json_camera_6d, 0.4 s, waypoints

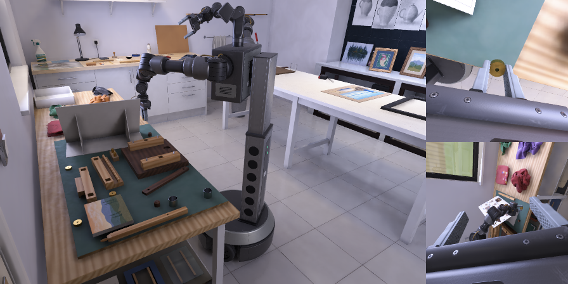R -210 -774 1939, -81 59 -8, 24 46 85, 110. L -448 -156 1838, -2 90 43, -57 -36 73, 25. Base. Camera 736, 1 -90 -43
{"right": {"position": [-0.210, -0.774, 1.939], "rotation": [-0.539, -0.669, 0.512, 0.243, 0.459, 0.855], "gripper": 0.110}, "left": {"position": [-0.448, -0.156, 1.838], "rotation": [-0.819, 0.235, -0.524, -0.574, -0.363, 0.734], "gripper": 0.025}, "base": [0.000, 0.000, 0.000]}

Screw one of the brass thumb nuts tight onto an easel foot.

{"right": {"position": [-0.209, -0.774, 1.938], "rotation": [-0.538, -0.671, 0.511, 0.246, 0.455, 0.856], "gripper": 0.110}, "left": {"position": [-0.356, -0.185, 1.805], "rotation": [-0.459, 0.379, -0.804, -0.889, -0.208, 0.409], "gripper": 0.000}, "base": [0.000, 0.000, 0.000]}
